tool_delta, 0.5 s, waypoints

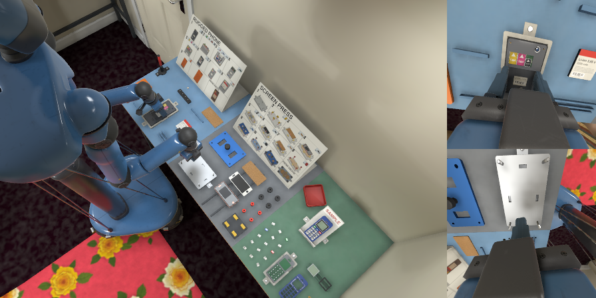R -140 1316 530, 0 100 -1, -68 -1 -73, 0. L -325 1378 824, 16 98 12, 62 0 -79, 55. Base. Camera 1407, 0 92 40, 100 0 0

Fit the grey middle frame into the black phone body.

R500500499500500500501 L502500492500482500500 B500500500
